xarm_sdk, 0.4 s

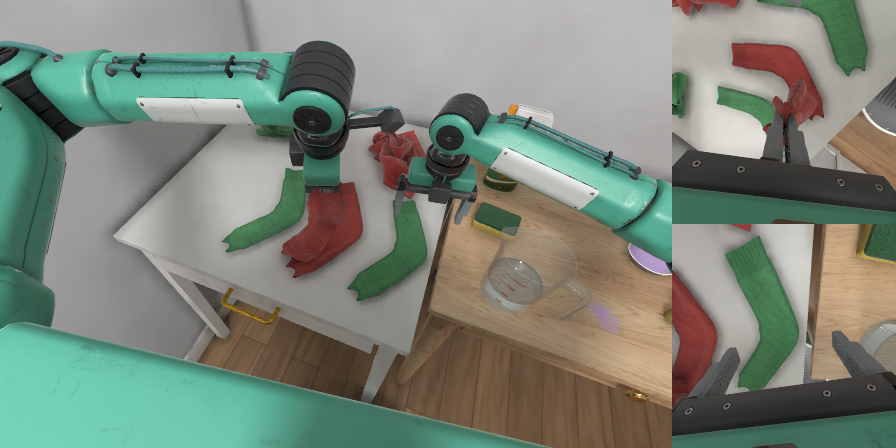R 572 -80 875, 0 0 -100, 0 -100 0, 110. L 497 113 992, 29 6 -96, -94 -18 -29, 4. Base. Head 12 52. Camera 129 16 1369, 60 13 -79, 21 -98 0
right.set_servo_cartesian([571.7, -80.5, 875.0, 179.9, 0.1, 0.0])
right.set_gripper_position(850)
left.set_servo_cartesian([496.6, 112.7, 992.4, -162.9, 0.3, -78.9])
left.set_gripper_position(32)
base.move(0.0, 0.0, 0.0)
head.move(12.0, 52.0)

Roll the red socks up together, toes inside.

right.set_servo_cartesian([571.7, -80.4, 875.0, 179.9, 0.0, 0.0])
left.set_servo_cartesian([535.3, 102.6, 951.1, -166.8, 0.4, -78.7])
left.set_gripper_position(35)
